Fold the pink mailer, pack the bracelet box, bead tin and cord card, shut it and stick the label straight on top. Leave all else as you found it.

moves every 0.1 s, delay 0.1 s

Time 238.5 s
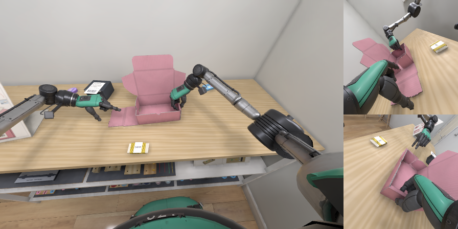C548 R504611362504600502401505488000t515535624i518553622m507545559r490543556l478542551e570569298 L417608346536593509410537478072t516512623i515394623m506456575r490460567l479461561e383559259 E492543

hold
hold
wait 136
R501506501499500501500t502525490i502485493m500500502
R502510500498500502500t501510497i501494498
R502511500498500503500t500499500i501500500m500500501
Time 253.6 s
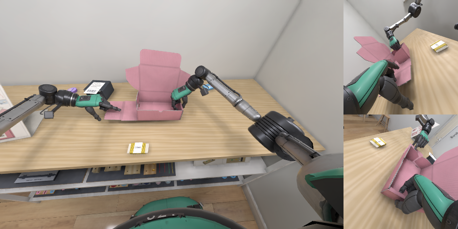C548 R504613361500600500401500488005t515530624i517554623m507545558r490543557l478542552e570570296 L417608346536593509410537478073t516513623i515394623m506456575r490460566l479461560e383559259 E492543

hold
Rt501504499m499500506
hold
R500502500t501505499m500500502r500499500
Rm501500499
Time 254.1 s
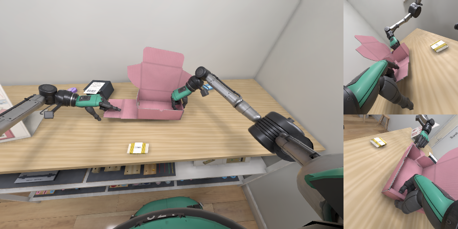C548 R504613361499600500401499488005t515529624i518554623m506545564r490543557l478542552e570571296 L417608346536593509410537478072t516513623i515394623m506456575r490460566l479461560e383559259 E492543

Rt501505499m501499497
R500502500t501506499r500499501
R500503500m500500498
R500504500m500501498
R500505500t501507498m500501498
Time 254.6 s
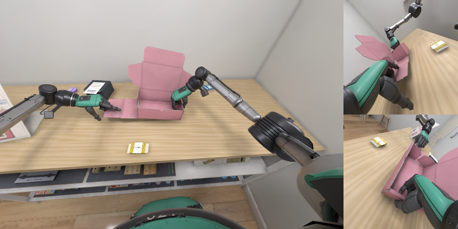C548 R505614361499600500401499488005t516529624i518554623m507545562r490542556l478542552e570571296 L417608346536593509410537478072t516513623i515394623m506456575r490460566l479461560e383559259 E492543

R500506500t501508498m500500498
R500507500
R499507499t501508498
R499508499t500509497
R500508499r500499503 Li500501500
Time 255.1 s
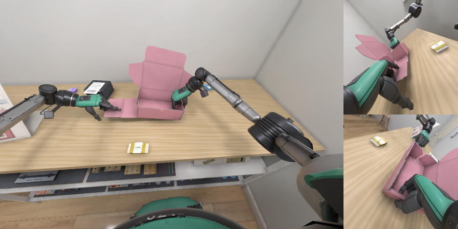C548 R504615361499600500401499488005t516530624i518554623m507545560r490543556l478542552e570571296 L417608346536593509410537478073t516513623i515393623m506456575r490460566l479461560e383559259 E492543

R500508499t501510497m500500501
R500507500t501510497 Li500502501
R500506500t501510497
R500506500t501511497
R500506499t501508499i499505502m500499503r500498503l501499502 Li500503501
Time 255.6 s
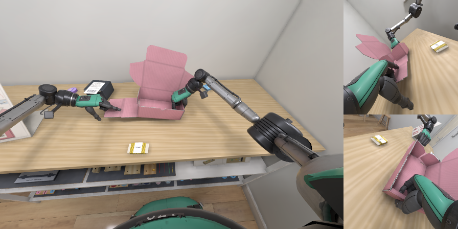C548 R505616361500600500401500488004t515531623i518554623m507545561r490543557l478542552e570571296 L417608346536593509410537478073t516513623i515393623m506456575r490460566l479461560e383559259 E492543

R500507499t500505500i498505502m499498513r500497509l501497507
R500507499t500500501i498508502m499499513l501497507
R500507500r500497506
R501505500i499504501m500500502r500499504
Rt500501500i499505502m500500501
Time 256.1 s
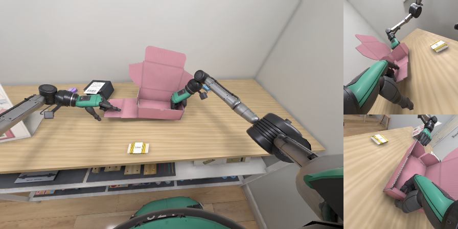C548 R504617361499600500401499488006t515530624i516559624m506544574r490541565l479539559e569572296 L417608346536593509410537478072t516513623i515395624m506456575r490460566l479461560e383559259 E492543

Ri499506502
Ri499507502r500499503
Rt500502500 Li501500500
Ri498508502r500498503
Ri498509502l501501501
Ri498510502 Li500501500
Rr501497502 Li500502500
Ri498511502 Li500503500
Ri498512502l500499500 Li500503501
Li500504501
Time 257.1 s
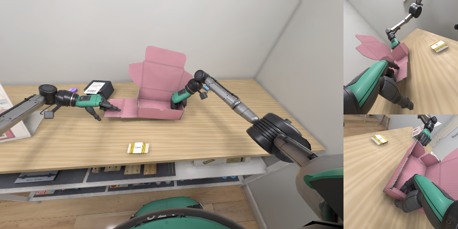C548 R504617361499600500401499487006t515530625i516560625m506543574r490541567l479540560e569572296 L417608346536593509410537478071t516513623i516396624m506456575r490460566l479461560e383559259 E492543

Rt499502499i497513502 Li500506502
Ri497513502 Li500507502
Rt499503499i497514502r500497501l500500499 Li500506502
Li500506501
Ri497515502
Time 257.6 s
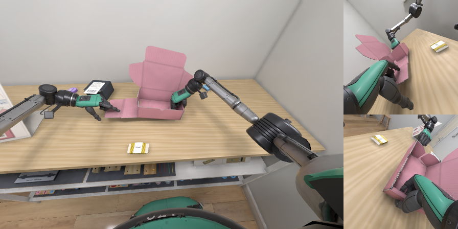C548 R504617361500600500401500487007t515530624i516561625m506544574r490541567l479539560e569572296 L417608346536593509410537478068t516512623i516402626m506456575r490460566l479461560e383559259 E492543

hold
Rt500503499i497516502 Li500502501
Rr501497500
Ri497516502 Li500502501
Ri497517503
Li500501500
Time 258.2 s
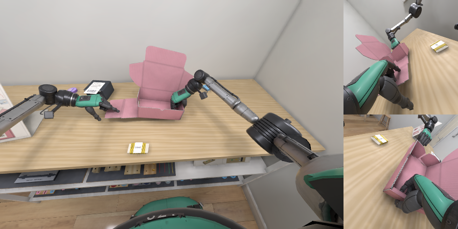C548 R504617361500600500401500487007t515530624i516561625m506544574r490540567l479539559e569572296 L417608346536593509410537478067t515513623i515405627m506456575r490460566l479461560e383559259 E492543

Ri497518503 Li500500499
Rr500497500 Li500499499
Ri497519502
Rt501503500r500497499
Ri497520502
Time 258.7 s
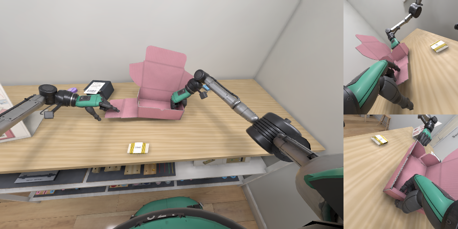C548 R504617361500600500401500487007t515530624i515561625m506544574r490540567l479539559e569572296 L417608346536593509410537478068t515513623i515404625m506456575r490460566l479461560e383559259 E492543

Li501501501
Ri497520502 Li501502501
Ri497521502
hold
hold
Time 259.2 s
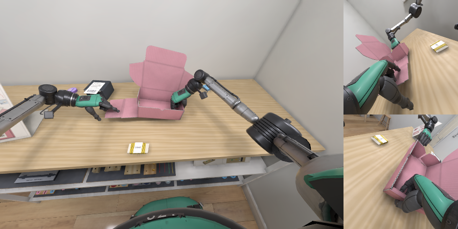C548 R504617361500600500401500487007t515530625i515562625m506544574r490540567l479539559e569572296 L417608346536593509410537478067t515513623i516404626m506456575r490460566l479461560e383559259 E492543

Ri497522502r500498498
Li500501500
hold
Ri497521502
Ri497518502
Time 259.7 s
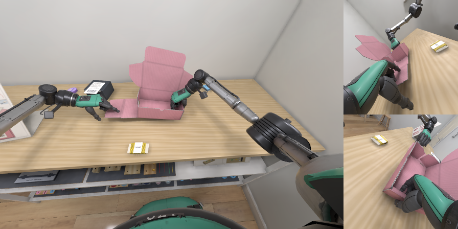C548 R504617361499600500401499487010t515530625i515566625m506544574r490541566l479539559e569572296 L417608346536593509410537478067t515513623i516405626m506456575r490460566l479461560e383559259 E492543

hold
Ri497515501r501497499 Li500496499
Rt500505499 Li500491498
Ri498512501 Li500491498
Rt500505498i498510501
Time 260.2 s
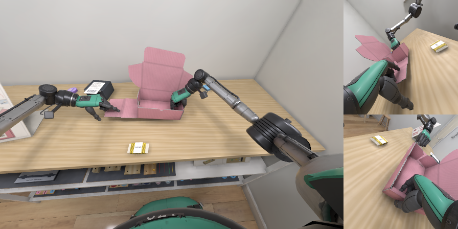C548 R504616361499600500401499487012t515529625i514569626m506544574r490540566l479539559e569572296 L417608346536593509410537478070t515513623i516399625m506456575r490460566l479461560e383559259 E492543

Rt500506498i498509501 Li500497499
Ri498508501
Ri499507500
Rt500507498i499506500
Ri499505500
Ri499504501
Rt500508498i499503501
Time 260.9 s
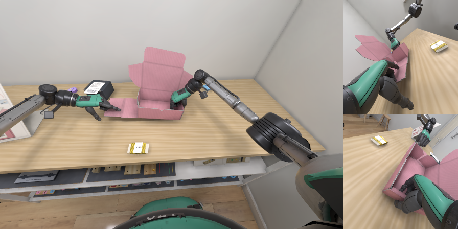C548 R504617361498600500401498487012t515529624i514568626m506544574r490540566l479539559e569572296 L417608346536593509410537478072t515512623i516394623m506456575r490460566l479461560e383559259 E492543

Ri499502501
Ri500501501r500498500
Rt500509498
Ri500499500
hold
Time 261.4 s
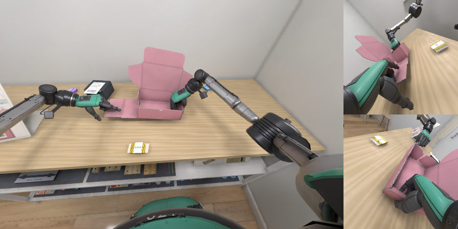C548 R504617361498600500401498487012t515529625i514567627m506543574r490540566l479539559e569572296 L417608346536593509410537478072t515512623i516394623m506456575r490460566l479461560e383559259 E492543

Rt500510498i500498500
Ri500497500
Rt499511497i500496499
Rr500499500
Ri501495498
Rt500511497
R502506500t500510498i500498500
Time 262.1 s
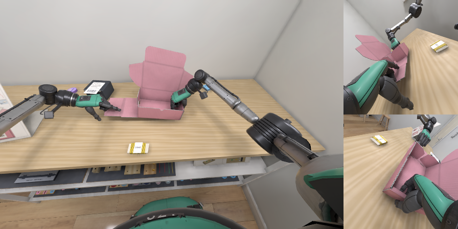C548 R504617361499600500401499488007t515531624i515563625m506543574r490540565l479539559e569572296 L417608346536593509410537478072t515512623i516394623m506456575r490460566l479461560e383559259 E492543

R501503500r500498502
R501500500
R500498500 Li500501500
R500497500
R500495500i500501500
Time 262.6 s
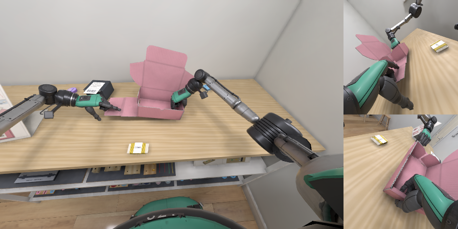C548 R504617361500600500401500488006t515532624i515562625m506543574r490540566l479539559e570572296 L417608345536593509410537478072t515512623i515394623m506456575r490460566l479461560e383559258 E492543

R500493500r500500501
R499493499t500504499
R499493499t500502499r500501500 L500500500
R500494500t499501499
R500493501t498500500r500501499
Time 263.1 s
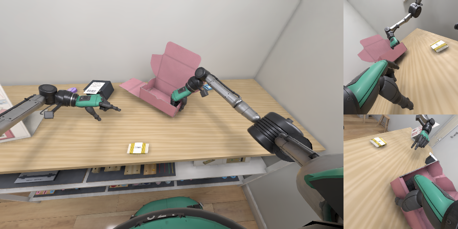C548 R504614361499600499401499488003t517536624i515563625m506544574r490539567l479539559e570571296 L417608346536593509410537478072t515512623i515395623m506456575r490460566l479461560e383559258 E492543

R500494500t497499500
R500493500t496499500
R500494500t496499500
R500495500
R500497499t496500499
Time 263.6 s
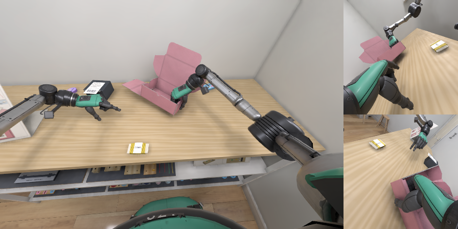C548 R504611361499600499401499488007t516531624i515563625m506544574r490540566l479539559e570570296 L417608346536593509410537478072t515512623i515395623m506456575r490460566l479461560e383559259 E492543

Rm500499500
hold
R500500500t497503499
hold
Rt498504499
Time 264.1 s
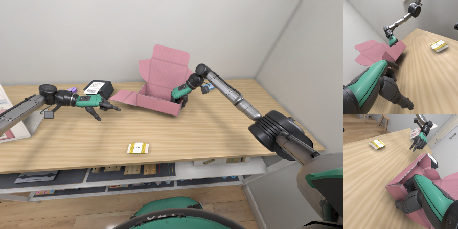C548 R504611361499600499401499488010t514528624i515563625m506544574r490540566l479539559e570570296 L417608346536593509410537478072t515512623i515395623m506456575r490460566l479461560e383559259 E492543

Rt499505499
hold
R500499499t500506499
R500498498
Rt500506499
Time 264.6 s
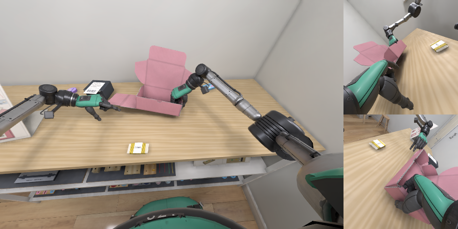C548 R504610361499600499401499488009t514529624i515563625m506544574r490540566l479539559e570570296 L417608346536593509410537478072t515512623i515395623m506456575r490460566l479461560e383559258 E492543

hold
Rm500498500
Rt499506499
hold
hold
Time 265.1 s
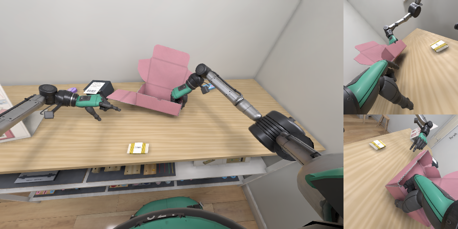C548 R504610361499600499401499488007t515531624i515563625m506543574r490540566l479539559e570570296 L417608346536593509410537478072t515512623i515395623m506456575r490460566l479461560e383559259 E492543

hold
Rt499504499m501500500
Ri499500500
hold
Rt500504499
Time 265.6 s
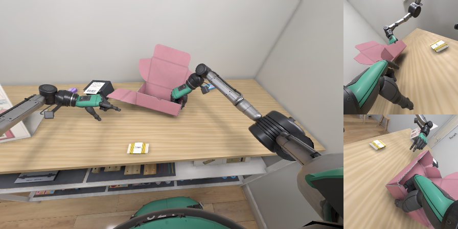C548 R504610361499600499401499488007t515531625i515564626m507543575r490540566l479539559e570570296 L417608346536593509410537478072t515512623i515395623m506456575r490460566l479461560e383559259 E492543

hold
Rm499500500
Ri500499500
hold
Rt499503499
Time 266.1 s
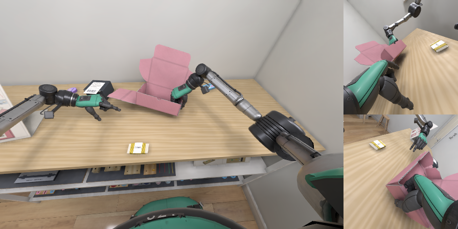C548 R504610361499600499401499488007t515531625i515564626m506544574r490540566l479539559e570570296 L417608346536593509410537478072t515512623i515395623m506456575r490460566l479461560e383559259 E492543

hold
Ri500499499
hold
hold
Rt499504498
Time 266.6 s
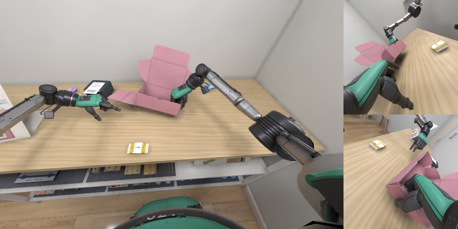C548 R504610361499600499401499488008t515530625i515563625m506544574r490540566l479539559e571570296 L417608346536593509410537478072t515512623i515395623m506456575r490460566l479461560e383559259 E492543

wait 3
Rt499504499m500499500
Ri500500501
hold
Rt499504500
Rm500499500
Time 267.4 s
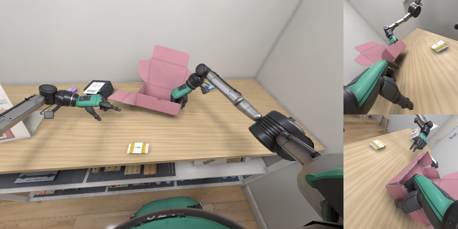C548 R504610361499600499401499488008t515530624i515563626m506544574r490540566l479539559e570570296 L417608346536593509410537478072t515512623i515395623m506456575r490460566l479461560e383559259 E492543

hold
Ri500500499m500499500
hold
hold
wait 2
Rt499505499
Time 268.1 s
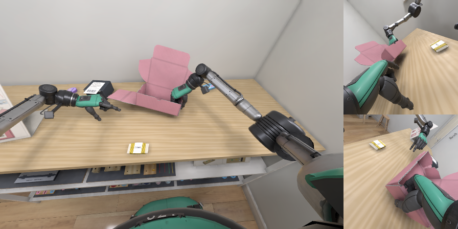C548 R504610361499600499401499488008t515530625i515563625m506544574r490540566l479539559e570570296 L417608346536593509410537478072t515512623i515395623m506456575r490460566l479461560e383559259 E492543

hold
hold
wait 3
Rt499504499i499499501
hold
Rt499503498
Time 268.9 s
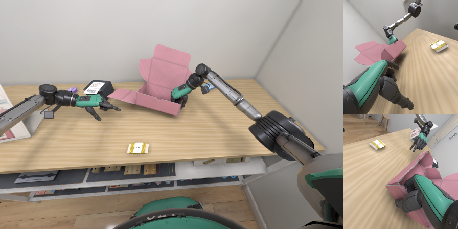C548 R504610361499600499401499488007t515531625i515564625m506544574r490540566l479539559e571570296 L417608346536593509410537478072t515512623i515395623m506456575r490460566l479461560e383559259 E492543

hold
Ri500499499
hold
Ri500500499
hold
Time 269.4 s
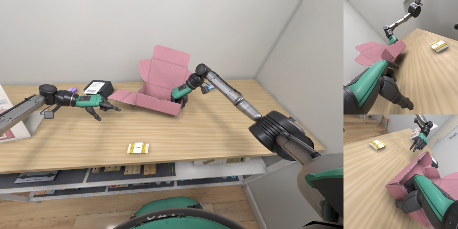C548 R504610361499600499401499488008t515530624i515563626m506543574r490540566l479539559e570570296 L417608346536593509410537478072t515512623i515395623m506456575r490460566l479461560e383559259 E492543

hold
hold
Rt499505500
hold
hold
hold
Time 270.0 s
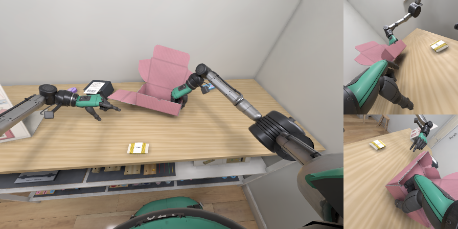C548 R504610361499600499401499488008t515530624i515563625m506543574r490540566l479539559e570570296 L417608346536593509410537478072t515512623i515395623m506456575r490460566l479461560e383559259 E492543

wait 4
Ri500500501
hold
hold
hold
Ri500499499
Rt499504498
hold
Rt499503498
Rm500500501
